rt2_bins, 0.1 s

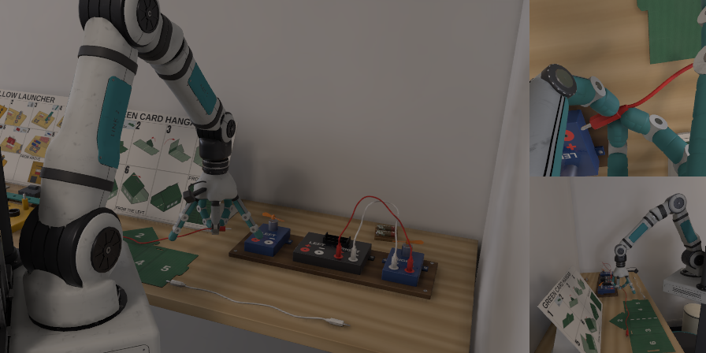R 383 344 72, 0 1 -100, 28 96 1, 7, tips 0 -12 132, 96 -31 142, 6 8 132, -7 10 133, -100 -32 140. Base. Camera 42 -788 617, 36 87 -33, 93 -37 3

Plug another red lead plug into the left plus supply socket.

0 135 119 133 128 127 149 255 128 128 128 128 128 128 128 128 128 128 128 128 128 128 128 128 128 128
